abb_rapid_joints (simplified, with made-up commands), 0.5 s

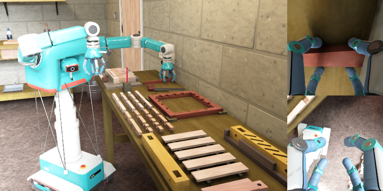R joints 102 58 -71 86 -74 101 -4, 512 -227 193, 0 0 -100, -56 -83 0, 43, tips 0 -29 123, 29 0 123, 0 28 123, -28 0 123. L joints 84 62 -80 63 -83 82 113, 590 417 16, 2 2 -100, -8 100 2, 62, tips 0 37 123, 37 0 123, 0 -38 123, -38 0 123. Torso joints 313. Base. Camera 1435 -1226 508, -51 80 -31, 85 53 -2
T_ROB_R: MoveAbsJ [102.4,57.8,-70.5,85.7,-74.4,101.5,-3.8], v10, fine, tool0;
T_ROB_R: g_MoveTo 43.5;
T_ROB_R: Set_thumb [0.0,-28.5,123.1];
T_ROB_R: Set_index [28.5,0.0,122.8];
T_ROB_R: Set_middle [0.0,28.4,123.2];
T_ROB_R: Set_ring [-28.4,0.0,122.7];
T_ROB_L: MoveAbsJ [84.1,61.9,-80.4,63.2,-83.0,82.1,113.2], v10, fine, tool0;
T_ROB_L: g_MoveTo 61.8;
T_ROB_L: Set_thumb [0.0,37.4,123.5];
T_ROB_L: Set_index [37.3,0.0,123.2];
T_ROB_L: Set_middle [0.0,-37.8,123.2];
T_ROB_L: Set_ring [-37.5,0.0,123.4];
Set_torso [312.8];
Set_base [0.0,0.0,0.0];

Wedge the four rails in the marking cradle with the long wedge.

T_ROB_R: MoveAbsJ [102.4,57.7,-70.5,85.7,-74.4,101.5,-3.8], v10, fine, tool0;
T_ROB_R: g_MoveTo 43.8;
T_ROB_R: Set_thumb [0.0,-28.6,123.0];
T_ROB_R: Set_index [28.9,0.0,122.9];
T_ROB_R: Set_middle [0.0,28.4,123.1];
T_ROB_R: Set_ring [-28.8,0.0,122.8];
T_ROB_L: MoveAbsJ [84.1,61.9,-80.4,63.1,-83.0,82.1,113.1], v10, fine, tool0;
T_ROB_L: g_MoveTo 29.9;
T_ROB_L: Set_thumb [0.0,28.8,122.7];
T_ROB_L: Set_index [25.8,0.0,123.3];
T_ROB_L: Set_middle [0.0,-26.3,123.3];
T_ROB_L: Set_ring [-30.1,0.0,122.6];
